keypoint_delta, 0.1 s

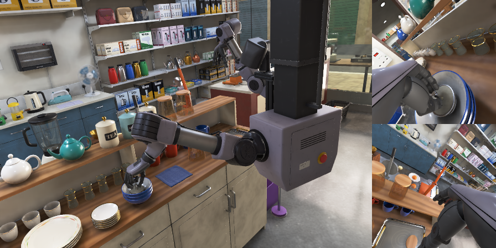R 170 247 1513, 0 100 0, -43 0 90, 96, tips 15 -12 123, 26 105 124, 5 106 125, -16 106 122, -40 102 103. L -308 676 1039, -12 99 -10, 97 14 21, 19, tips 15 -29 124, 22 -63 125, 5 -64 125, -11 -40 66, -27 -37 60. Base. Camera 766, -4 36 93, 99 11 0

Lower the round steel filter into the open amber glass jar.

L500500500494499499506501501t500496500i500503501m500505500r500500500l500500500 B500500500
